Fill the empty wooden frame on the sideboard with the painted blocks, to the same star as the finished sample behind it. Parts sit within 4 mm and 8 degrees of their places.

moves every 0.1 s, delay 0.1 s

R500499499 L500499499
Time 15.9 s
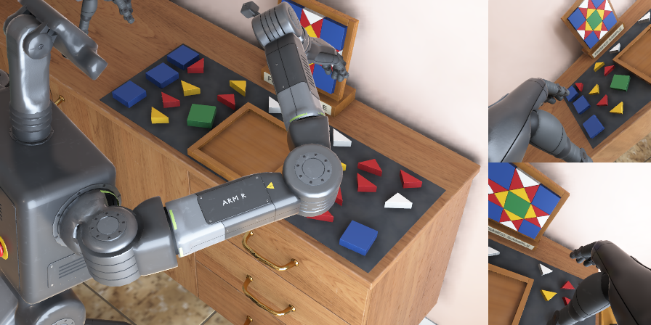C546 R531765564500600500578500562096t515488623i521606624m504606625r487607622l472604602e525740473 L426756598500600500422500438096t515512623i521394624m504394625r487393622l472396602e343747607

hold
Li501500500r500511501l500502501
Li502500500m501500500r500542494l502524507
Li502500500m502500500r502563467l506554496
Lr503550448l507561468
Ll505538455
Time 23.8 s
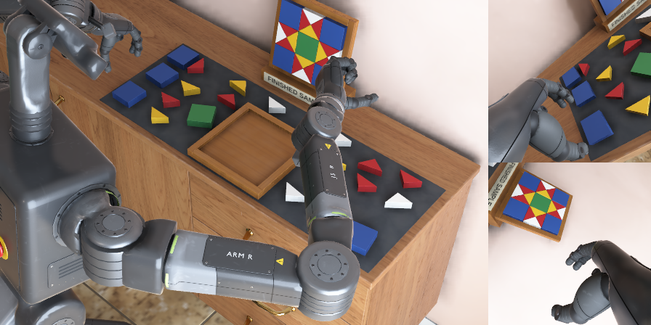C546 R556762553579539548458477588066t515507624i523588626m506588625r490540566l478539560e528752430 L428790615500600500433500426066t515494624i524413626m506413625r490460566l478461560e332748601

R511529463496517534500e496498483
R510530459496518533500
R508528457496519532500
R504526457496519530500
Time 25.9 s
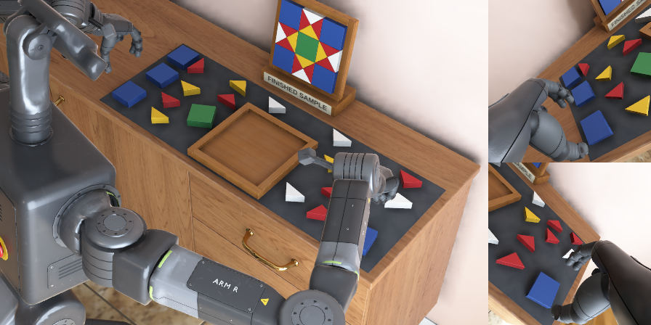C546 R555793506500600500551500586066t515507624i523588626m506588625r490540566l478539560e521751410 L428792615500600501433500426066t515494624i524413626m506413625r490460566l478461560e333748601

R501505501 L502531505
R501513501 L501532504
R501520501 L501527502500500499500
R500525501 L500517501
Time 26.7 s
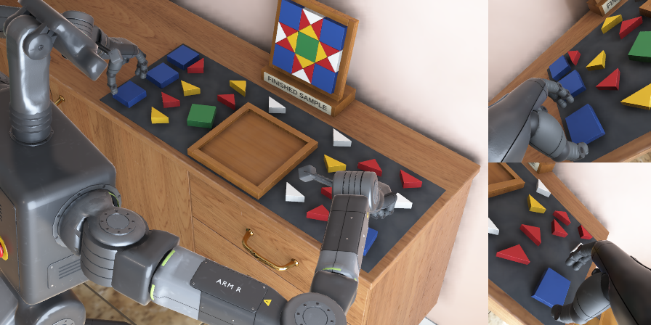C546 R556807507500600500551500586066t515507624i523588626m506588625r490540566l478539560e522756411 L430809618500600500433500426066t515494624i524413626m506413625r490460566l478461560e334751601

hold
hold
R499499499
L499500499
L499503500
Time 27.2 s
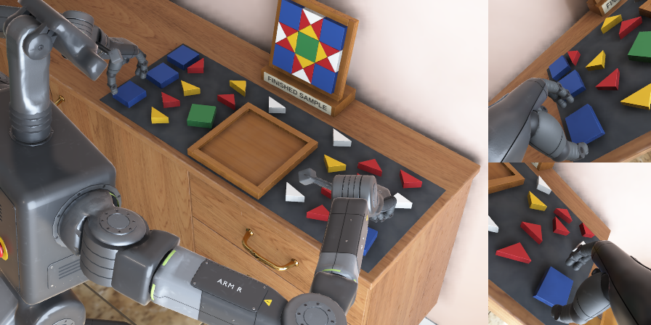C546 R556808507500600500551500586066t515507624i523588626m506588625r490540566l478539560e522756411 L430809617500600500433500426066t515494624i524413626m506413625r490460566l478461560e334751601

L499507500
L500512500
L500515500t500497500i500502500m500503500
L499513500t500492500i500508500m500508500
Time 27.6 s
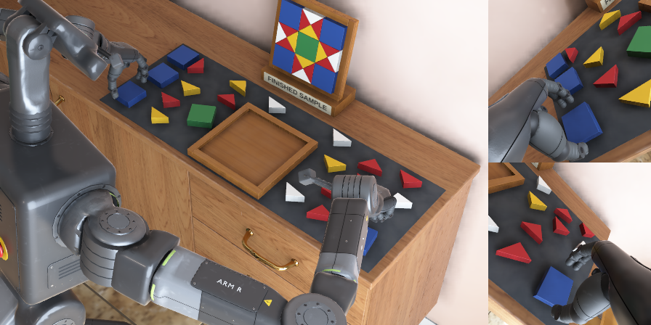C546 R556808507500600500551500586066t515507624i523588626m506588625r490540566l478539560e522756411 L430813618500600500433500426066t515494624i524413626m506413625r490460566l478461560e334753602

L499510500t500498500i500501500m500501500
Lt500494500i500502500m500502500r500500498l500500498
Lt500501500i500504500m500504500r499500500l501500500
Li500504500
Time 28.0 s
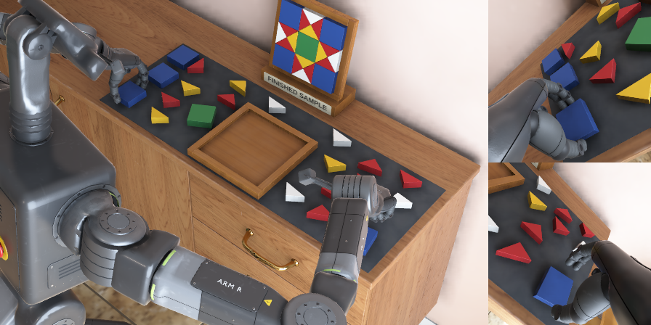C546 R556808507500600500551500586066t515507624i523588626m506588625r490540566l478539560e522756411 L430816618500600500433500426056t515488625i524418626m506418625r490460565l479461559e335753602

Li500505500m501500500r500500501
Lt500494500i500499500m501500500
L499498499t500490499i500501499m500502499r500500497l500500497
L499493499
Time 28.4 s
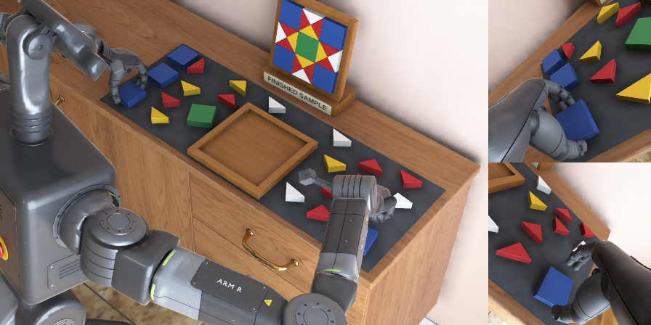C546 R556808507500600500551500586066t515507624i523588626m506588625r490540566l478539560e522756411 L429816618500600500433500426055t515488624i524419626m507419625r490460566l479461559e335753602

L500486499i500504500m500504500r500500497
L502479498i499505500m500505500r500500497l501500498
L505474495l501499498
L512474488t501493500r500500497l501499498
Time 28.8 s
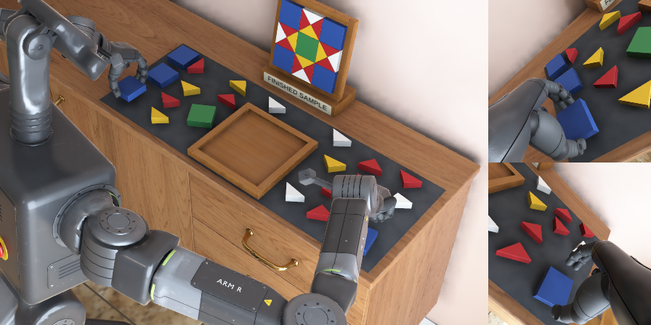C546 R556808507500600500551500586066t515507624i523588626m506588625r490540566l478539560e522756411 L431809617500600500433500426054t515488624i523419625m506419625r490460562l479460556e335752602

L520478480r500500497l500500498
L530487471e538525515
L537493464500499500500i500503500r500499498l500499498
L544497459
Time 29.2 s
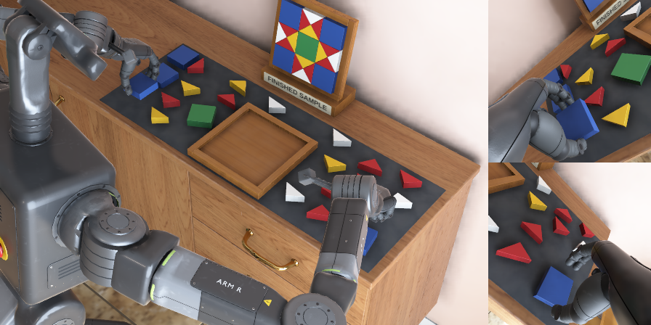C546 R556808507500600500551500586066t515507624i523588626m506588625r490540566l478539560e522756411 L443803606500600500433500426054t515488624i523419625m506420625r490460559l479460553e349762608

L547499455
L549499453t500492500r500499499e580529501
L549499452500499500500e582522494
L547499455
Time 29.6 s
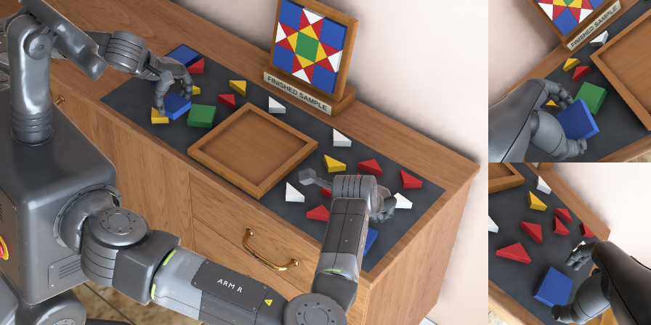C546 R556808507500600500551500586066t515507624i523588626m506588625r490540566l478539560e522756411 L464803588500600500434500425054t515488625i523419625m506420626r490458558l479459552e382775610

L544501458
L537505464
L529509471
L519509481
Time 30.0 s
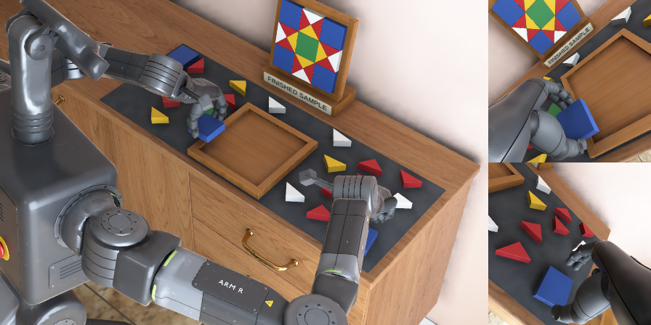C546 R556809507500600500551500586066t515507624i523588626m506588625r490540566l478539560e522756411 L480805573500600500434500425054t515488625i523419625m506420626r490458558l479459552e406780602

L510507489
L504504494
hold
hold
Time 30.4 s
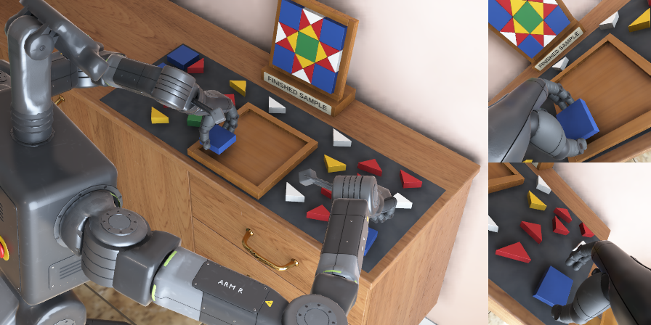C546 R556808507500600500551500586066t515507624i523588626m506588625r490540566l478539560e522756411 L484807570500600500434500425054t515488625i523419625m506420626r490458558l479459552e409782600

hold
Lt499492499
L499499501
L498500502
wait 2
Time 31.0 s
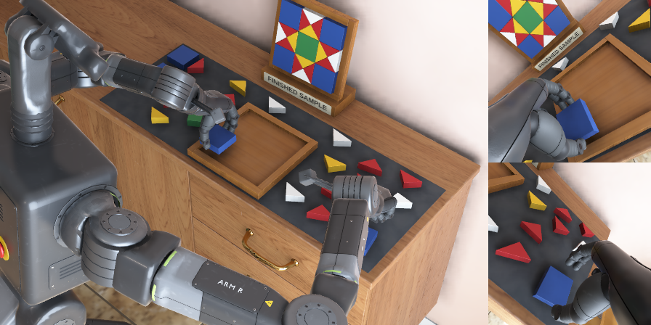C546 R556809507500600500551500586066t515507624i523588626m506588625r490540566l478539560e522756411 L483808570500600500434500425054t515488624i523419625m506419626r490458558l479459552e408782600

hold
R499502500 L499499500500499500500
R498506500
R498512501 L500501500
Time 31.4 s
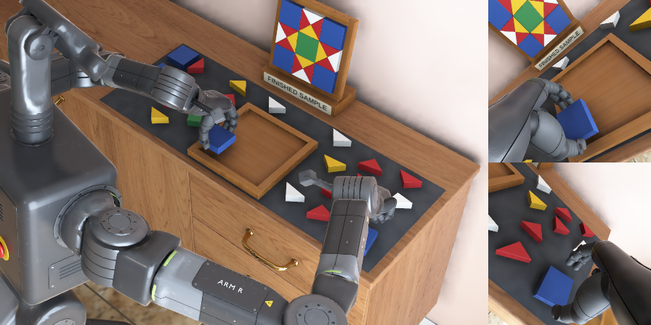C546 R556810507500600500551500586066t515507624i523588626m506588625r490540566l478539560e522756411 L483808570500600500435500424054t515488624i523419625m506419626r490458558l479459552e409782600

R498514501t500503500i500498500m500497500 L500504501e499499501
R499513500t500508500i500493500m500492500 L500509500e498501501
R499509500t500501500i501500500m500499500 L499510500
Rt500506500i500498500m500498500r500500498l501500498 L498509500
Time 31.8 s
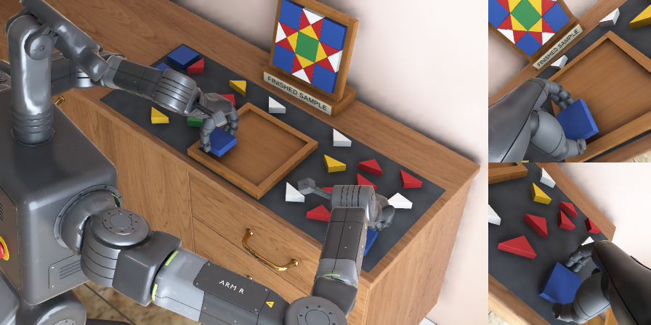C546 R555816507500600500551501586057t515511624i524583626m506583625r490540566l478539560e522758412 L484811570500600500435500424054t515488624i523419625m506419626r490458558l479459552e408783600

Rt500507500i500498500m500498500r500500497 L497506501
Ri499496500m500496500r500500497l501500497 L496503501
R499499500t500506500i500496500m500496500r500500497 L495500500
Rt500506499m500495499r500500497l500500498 L495500499
